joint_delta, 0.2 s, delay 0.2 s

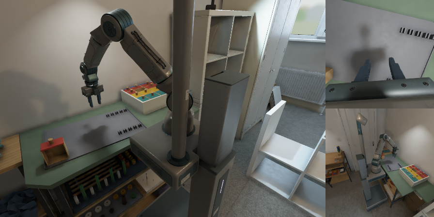R joints -44 35 -27 101 20 42 0, 556 207 179, 12 1 -99, 13 -99 1, 42. Torso joints 611. Base. Camera -382 501 617, 65 -59 -48, -68 -74 -2

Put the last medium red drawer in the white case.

R491499586475456522355500 B500500500
